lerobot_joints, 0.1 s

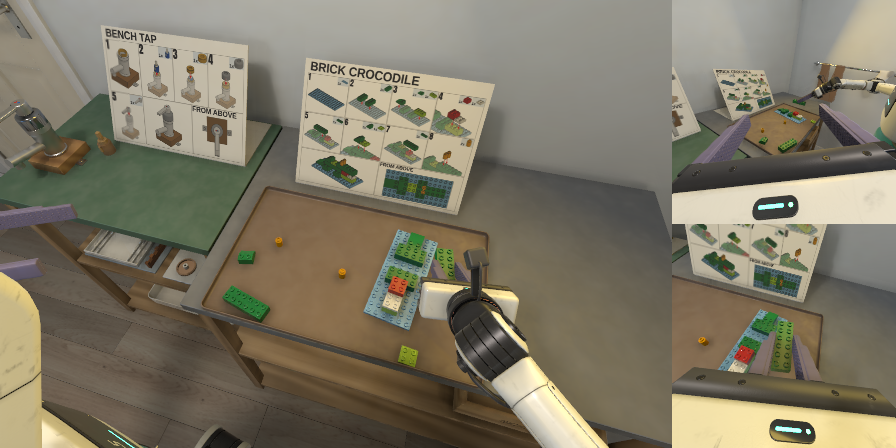R joints 86 62 -90 116 -129 50 50, 590 -210 113, 72 24 -65, 32 -95 0, 30. L joints -37 33 75 129 -43 77 -32, 288 335 264, 66 -75 -7, -71 -65 29, 128. Torso joints 260. Base. Camera 206 -178 692, 54 27 -80, 44 -90 -1
{"right_j1.pos": 86.1, "right_j2.pos": 61.9, "right_j3.pos": -89.9, "right_j4.pos": 116.4, "right_j5.pos": -128.8, "right_j6.pos": 50.1, "right_j7.pos": 50.0, "right_grip.pos": 24, "left_j1.pos": -37.1, "left_j2.pos": 32.7, "left_j3.pos": 75.2, "left_j4.pos": 129.4, "left_j5.pos": -42.7, "left_j6.pos": 77.4, "left_j7.pos": -32.0, "left_grip.pos": 100, "t1.pos": 259.9, "forward.pos": 0.0, "left.pos": 0.0, "turn_left.pos": 0.0}

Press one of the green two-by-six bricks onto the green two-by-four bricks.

{"right_j1.pos": 85.1, "right_j2.pos": 50.7, "right_j3.pos": -89.0, "right_j4.pos": 114.3, "right_j5.pos": -137.8, "right_j6.pos": 61.3, "right_j7.pos": 64.8, "right_grip.pos": 0, "left_j1.pos": -37.1, "left_j2.pos": 32.8, "left_j3.pos": 75.2, "left_j4.pos": 129.4, "left_j5.pos": -42.6, "left_j6.pos": 77.5, "left_j7.pos": -32.0, "left_grip.pos": 100, "t1.pos": 259.8, "forward.pos": -0.1, "left.pos": 0.0, "turn_left.pos": 0.0}
